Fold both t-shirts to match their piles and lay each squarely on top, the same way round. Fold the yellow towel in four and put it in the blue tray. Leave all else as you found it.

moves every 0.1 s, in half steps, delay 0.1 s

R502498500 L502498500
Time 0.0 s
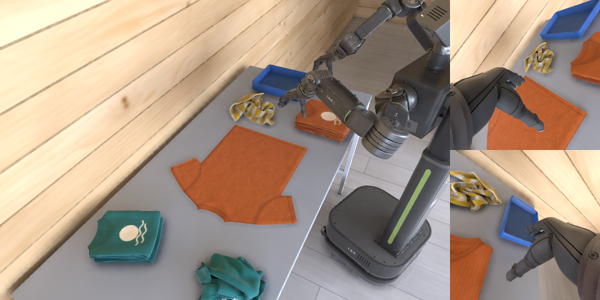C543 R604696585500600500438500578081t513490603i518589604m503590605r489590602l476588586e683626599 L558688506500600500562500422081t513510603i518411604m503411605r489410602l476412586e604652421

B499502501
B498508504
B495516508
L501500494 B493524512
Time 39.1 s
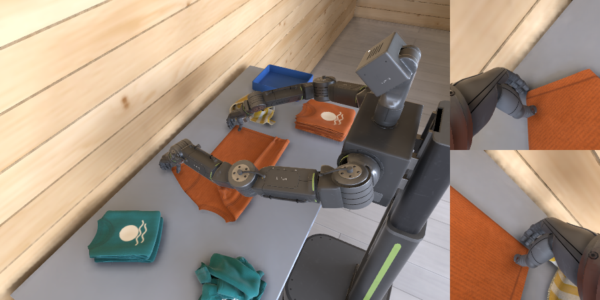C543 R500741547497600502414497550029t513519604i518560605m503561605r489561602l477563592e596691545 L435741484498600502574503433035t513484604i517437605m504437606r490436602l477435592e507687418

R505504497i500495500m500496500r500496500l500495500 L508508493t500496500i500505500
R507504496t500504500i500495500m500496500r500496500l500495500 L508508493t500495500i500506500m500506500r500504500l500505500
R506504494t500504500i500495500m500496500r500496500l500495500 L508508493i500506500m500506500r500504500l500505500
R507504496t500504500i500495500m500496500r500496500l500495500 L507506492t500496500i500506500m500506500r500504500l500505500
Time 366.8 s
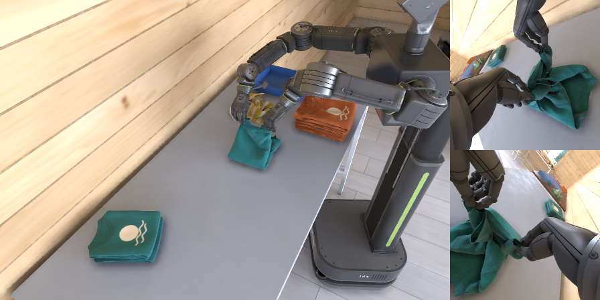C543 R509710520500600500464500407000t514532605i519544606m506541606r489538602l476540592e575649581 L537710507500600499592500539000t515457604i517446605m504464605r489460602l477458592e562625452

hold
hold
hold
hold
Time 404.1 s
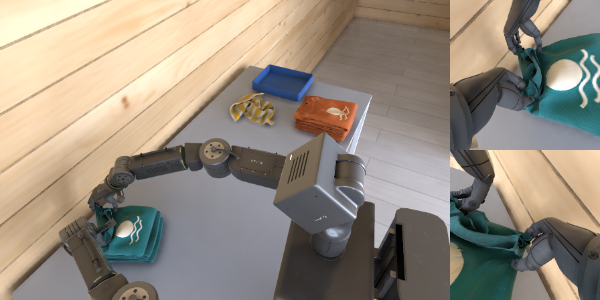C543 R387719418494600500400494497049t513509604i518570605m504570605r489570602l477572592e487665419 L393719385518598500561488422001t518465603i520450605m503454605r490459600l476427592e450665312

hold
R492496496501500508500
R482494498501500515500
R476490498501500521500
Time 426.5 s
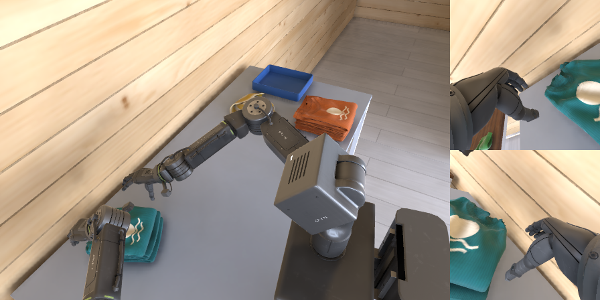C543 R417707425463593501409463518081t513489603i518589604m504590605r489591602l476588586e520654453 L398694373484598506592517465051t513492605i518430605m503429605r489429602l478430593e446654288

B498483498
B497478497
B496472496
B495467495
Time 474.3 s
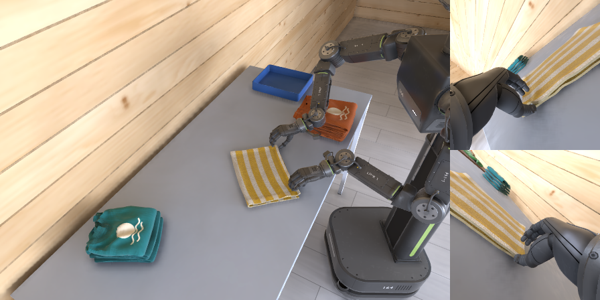C543 R545737509454588491413453484028t512519605i517560605m504560605r489560602l477562592e608668576 L555737452453588491586548516029t513482605i518440605m504440605r489440602l477438592e652713408

hold
hold
R504488500502500496500 L502488500500500498500
R504476500502500490500 L504478500
R506464502504500486500 L504466500502500496500
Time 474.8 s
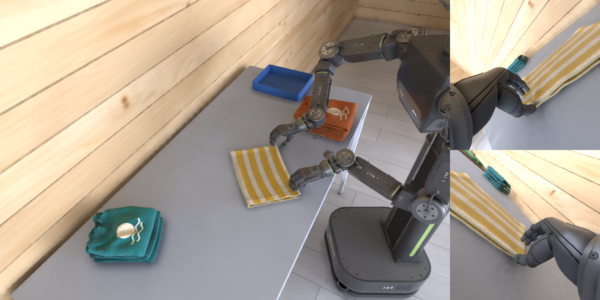C543 R545736509455589492413454484028t512519605i517560605m504560605r489560602l477562592e608668576 L555736452454588491587547516029t513482605i518440605m504440605r489440602l477438592e652713407

R506460502503500484500 L504462500
R508460502503500482500e488454508 L504460498502500496500
R506464502503500484500 L504464498
R504474500 L504474498500500498500
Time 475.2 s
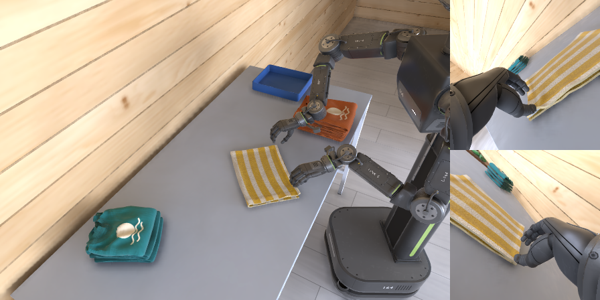C543 R546730509463593493409462483028t512519605i517560605m504560605r489560602l477562592e607662578 L556730452456589492588545517029t513482605i518440605m504440605r489440602l477438592e651713407

R504486500
R502492500500500498500
hold
hold
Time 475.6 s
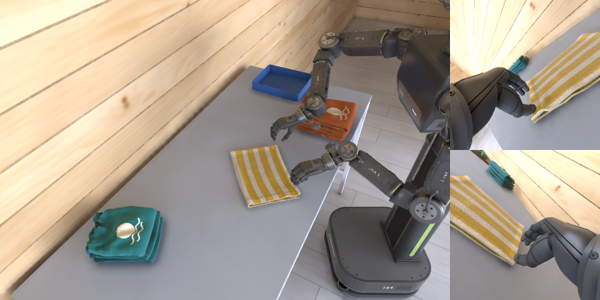C543 R546728510466594494408466483028t512519605i517560605m504560605r489560602l477562592e606658579 L556728452457590492588544517029t513482605i518440605m504440605r489440602l477438592e650713407

hold
Le481494485
L500498500e457482457
Le432468436
Le420458429
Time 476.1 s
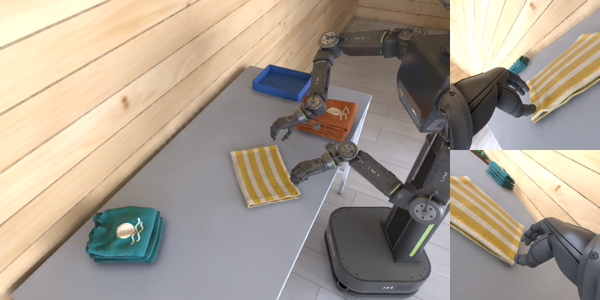C543 R546728510466594494408466483028t512519605i517560605m504560605r489560602l477562592e606658579 L556728452456590492588544517029t513482605i518440605m504440605r489440602l477438592e648712405

L502500498e416450433
Le430454446
hold
hold
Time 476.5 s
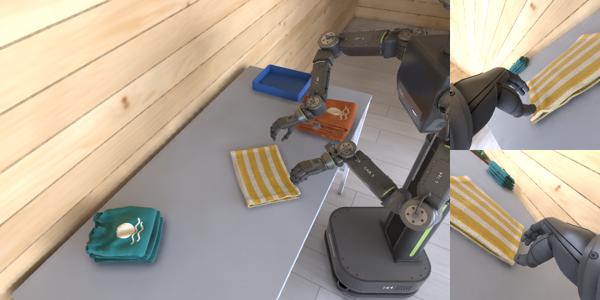C543 R546728510466594494408466483028t512519605i517560605m504560605r489560602l477562592e606658579 L556728452456589492588545517029t513481605i518440605m504440605r489440602l477438592e636705395

hold
L502498498
hold
hold
R506496496500502496500 L496494498500506494500e496500500
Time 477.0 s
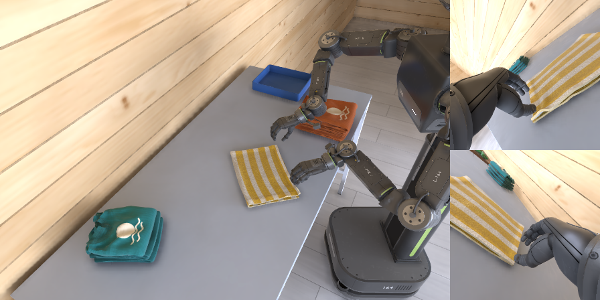C543 R546728510466594494408466483028t512519605i517560605m504560605r489560602l477562592e606658579 L556728452456590492588544517029t513481605i518440605m504440605r489440602l477438592e634703393

R508490492500506492500 L490490498500512488500
R512486488502510486500 L484484499499516482500
R514482486501512484500 L480482499499520478500
R516482485501514482500 L478482497499522476500
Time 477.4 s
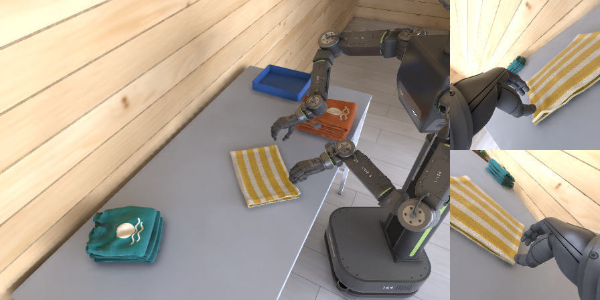C543 R547727509470595494406469486028t512519605i517560605m504560605r489560602l477562592e605657578 L555727452461592493591540512029t513481605i518440605m504440605r489440602l477438592e632703392

R516482485501516480500 L476480497499526476500
R515480483501516480500 L476480497499526474500
R515480483501516480500 L476478497499526474500
R515480483501516480500e479478479 L476478497499526472500
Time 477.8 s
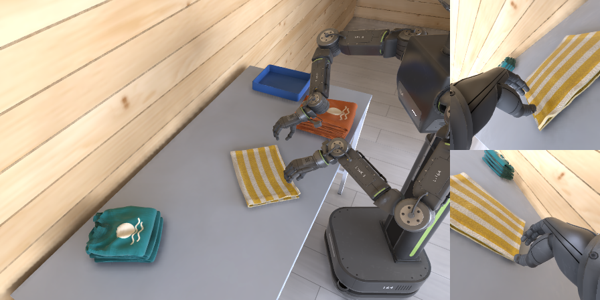C543 R549724507479598497402479494028t512519605i517560605m504560605r489560602l477562592e603655576 L551724452473596497596527500029t513481605i518440605m504440605r489440602l477438592e627698389

R516480485501516480500 L476478497499526474500
R516480485501514480500 L476478499501526474500
R514482486501514480500 L478480499501524476500
R514484486501514482500 L480480499501522478500
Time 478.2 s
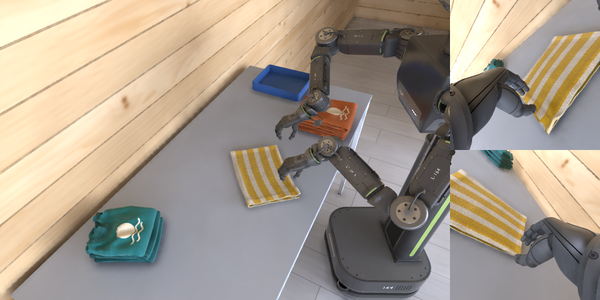C543 R552721504490600499400490502028t512519605i517560605m504560605r489560602l477562592e600652572 L548721451488599499598512486029t513481605i518440605m504440605r489440602l477438592e620693387

R514486488501512484500 L482482499499520480500e462464495
Le470468495
R506492496 L494492500
hold
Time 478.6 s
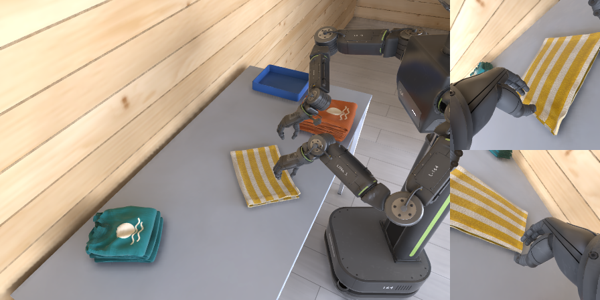C543 R554719502499600500400499509028t512519605i517560605m504560605r489560602l477562592e598650570 L545719451499600500597501475029t513481605i518440605m504440605r489440602l477438592e614687386

hold
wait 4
R500500502
hold
hold
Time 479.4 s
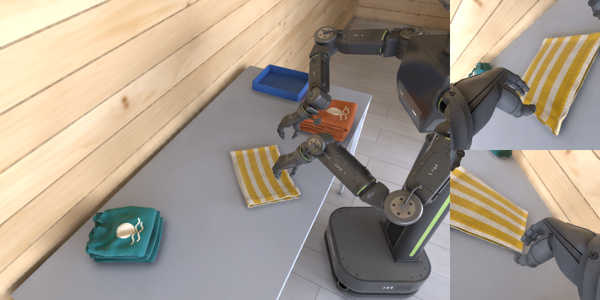C543 R554719502500600500400500509028t512519605i517560605m504560605r489560602l477562592e598650569 L544719451500600500596500474029t513481605i518440605m504440605r489440602l477438592e614686386

hold
hold
B500501499
B500505494
B500512488
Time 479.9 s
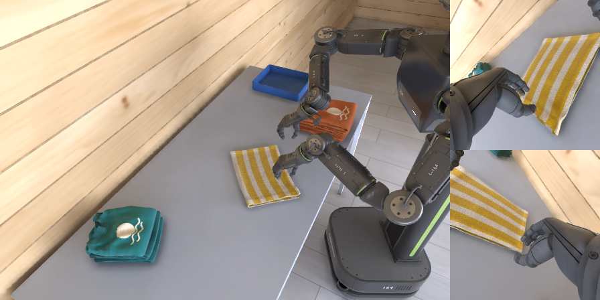C543 R554719502500600500400500509028t512519605i517560605m504560605r489560602l477562592e598650569 L544719451500600500596500474029t513481605i518440605m504440605r489440602l477438592e613686386

B500518482
B500524476
B500530469
B501535463
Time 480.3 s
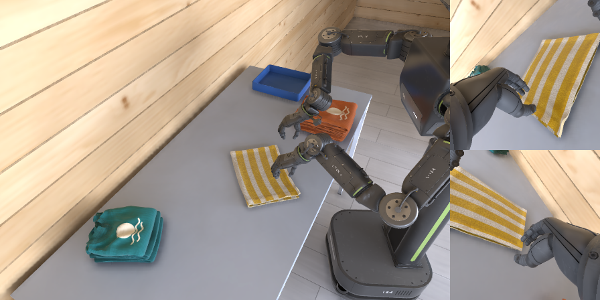C543 R555719502500600500401500514028t512519605i517560605m504560605r489560602l477562592e602650566 L543719451500600500595500469029t513481605i518440605m504440605r489440602l477438592e609686383

B501540458
B501546453
B502551447
B502555443
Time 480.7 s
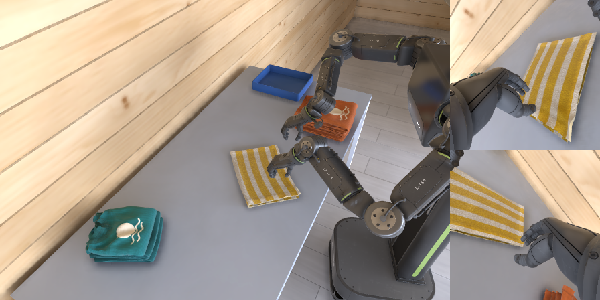C543 R558719500500600500403500526028t512519605i517560605m504560605r489560602l477562592e612650558 L539719451500600500591500458029t513481605i518440605m504440605r489440602l477438592e596686375

B502558439
B503562435
B504565432
B504568430
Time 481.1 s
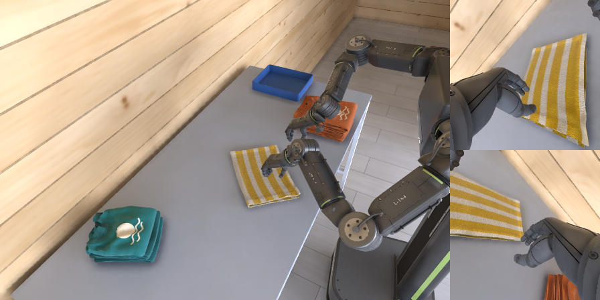C543 R561719497500600500410500543028t512519605i517560605m504560605r489560602l477562592e625650544 L534718452500600500582500442029t513481605i518440605m504440605r489440602l477438592e577686367

B503570428
B503571426
B504572424
B505573424
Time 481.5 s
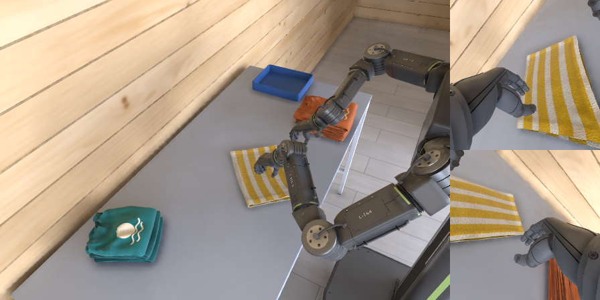C543 R564719492500600500421500561028t512519605i517560605m504560605r489560602l477562592e637650525 L528719454500600500567500426029t513481605i518440605m504440605r489440602l477438592e552686362

B504573424
B504572425
B504571426
B504569428
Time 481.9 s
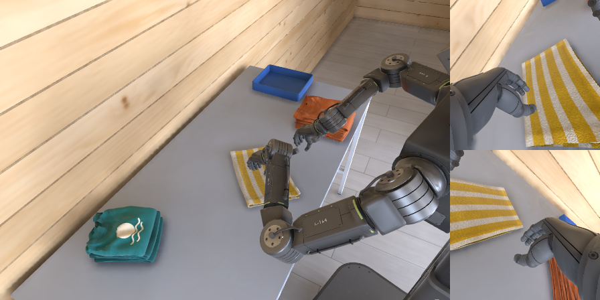C543 R566719486500600500436500577028t512519605i517560605m504560605r489560602l477562592e644650503 L523719457500600500549500413029t513481605i518440605m504440605r489440602l477438592e525686363

B503567430
B503564433
R503500499 B503561436
B503558440
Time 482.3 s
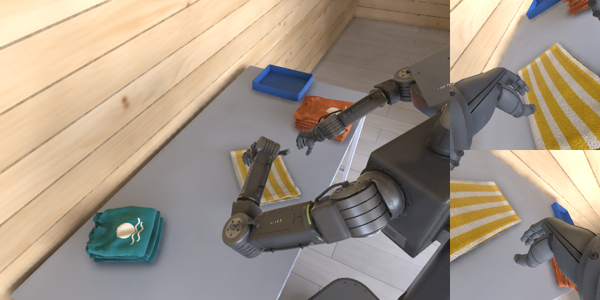C543 R567719481500600500454500589028t512519605i517560605m504560605r489560602l477562592e647650481 L518719461500600500530500405029t513481605i518440605m504440605r489440602l477438592e502686368

B502554444
B501549449
B501545453
B501540459
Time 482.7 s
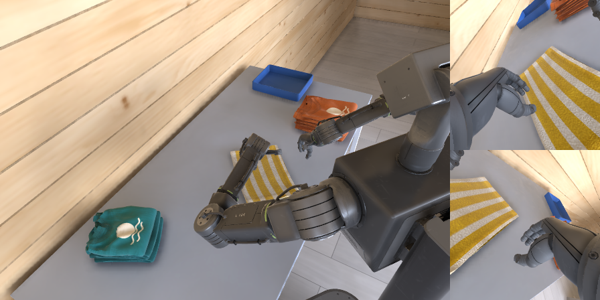C543 R566719477500600500469500595028t512519605i517560605m504560605r489560602l477562592e645650463 L515719466500600500514500401029t513481605i518440605m504440605r489440602l477438592e483686376

B501534465
B500528471
B500522476
B500516482
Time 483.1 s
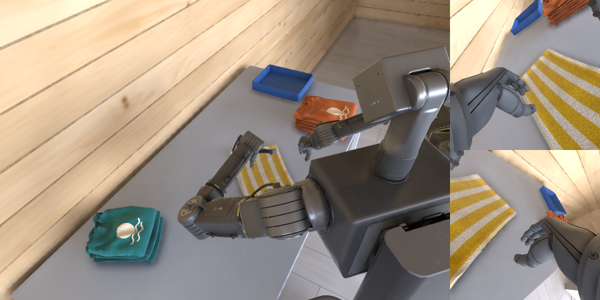C543 R565719474500600500480500598028t512519605i517560605m504560605r489560602l477562592e643650452 L514719468500600500503500400029t513481605i518440605m504440605r489440602l477438592e472686383

B500510489
hold
hold
hold
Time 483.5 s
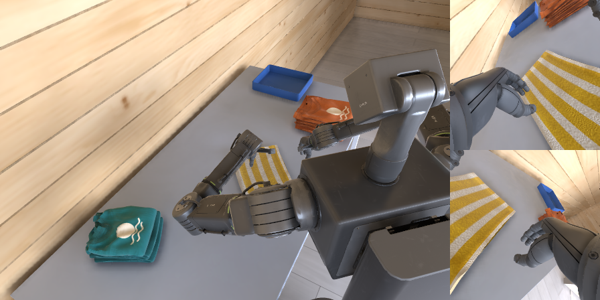C543 R566719473500600500483500599028t512519605i517560605m504560605r489560602l477562592e642650448 L514719469500600500499500400029t513481605i518440605m504440605r489440602l477438592e469686386

hold
hold
hold
R489500487t500497500i500503500m500503500r500503500l500503500 L500500484500498500500t500501500i500499500m500499500r500499500l500499500
